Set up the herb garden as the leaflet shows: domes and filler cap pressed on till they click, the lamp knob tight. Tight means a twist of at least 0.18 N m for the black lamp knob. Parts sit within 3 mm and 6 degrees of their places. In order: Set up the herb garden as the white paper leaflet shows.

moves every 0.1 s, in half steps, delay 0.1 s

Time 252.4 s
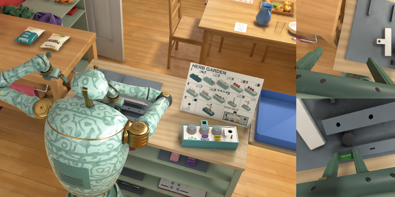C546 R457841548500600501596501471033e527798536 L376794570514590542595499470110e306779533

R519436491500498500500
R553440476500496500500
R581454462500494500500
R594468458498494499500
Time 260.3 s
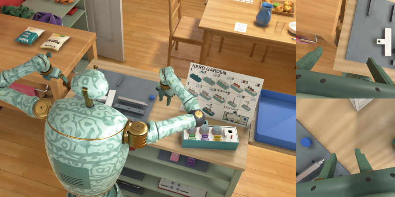C546 R529827560500600499572499430045e564790500 L376794570514590542595499470110e306779533

R447530588501530498500e449506578
R447534586501530498500e444504573
R456536572503526499500
R469538549502518501500
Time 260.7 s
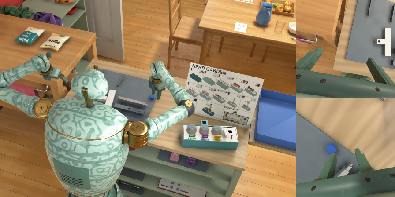C546 R518833578500600499554499416045e553792518 L376794570514590542595499470110e306779533

R483530527502510501500
R493516515
hold
hold
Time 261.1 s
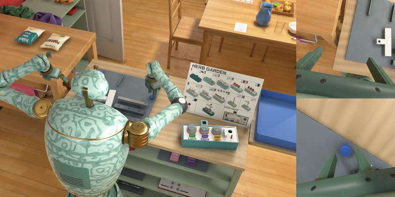C546 R513840586500600499546499411045e547795524 L376794570514590542595499470110e306779533

hold
R500500500
R500502500502500501500
R501516498504500500500
R503530497
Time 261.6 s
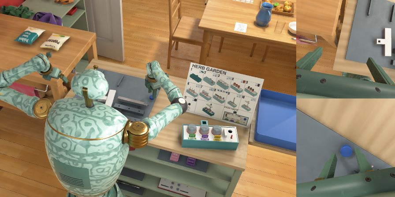C546 R513840586500600500546500411045e547796523 L376794570514590542595499470110e306779533

R503524497503502499500
R501512498
hold
hold
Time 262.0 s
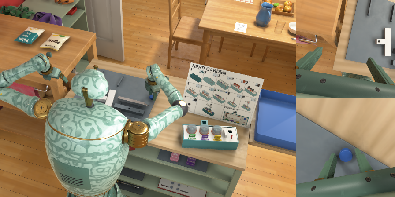C546 R514845586500600502546502411045e548799522 L376794570514590542595499470110e306779533

hold
R500500500500500500460
R500498500500500500460
R500498500500500500460
hold
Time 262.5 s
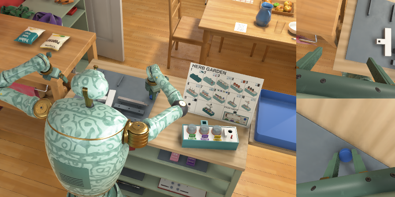C546 R513845586500600502546502411030e547799522 L376794570514590542595499470110e306779533

R508486493
R522462481
R543446469
R563444454
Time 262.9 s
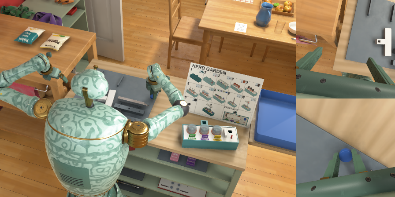C546 R516841584501600502546502411030e550797520 L376794571514590542595499470110e306779533

R576450445
R583454439
R585458440
R585462440497498501500
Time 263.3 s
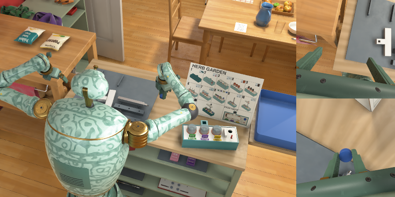C546 R531830573500600503546502411030e560790508 L376794570514590542595499470110e306779533

R587468439
R589476435
R589482435
R591484436
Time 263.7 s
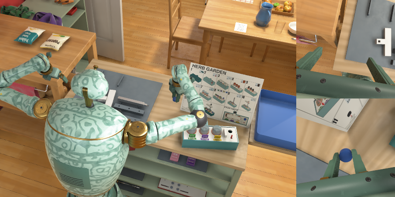C546 R550824560500600502546502411030e568786492 L376794570514590542595499470110e306779533

R591484436
R590484438
R588482437
R588482437
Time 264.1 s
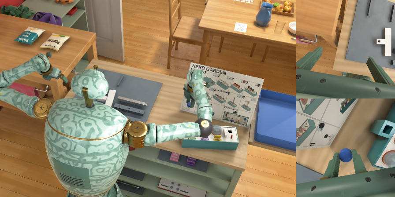C546 R570820546500600501546501411030e571783476 L376794570514590542595499470110e306779533

R591484436
R588484437
R587484439
R587484439
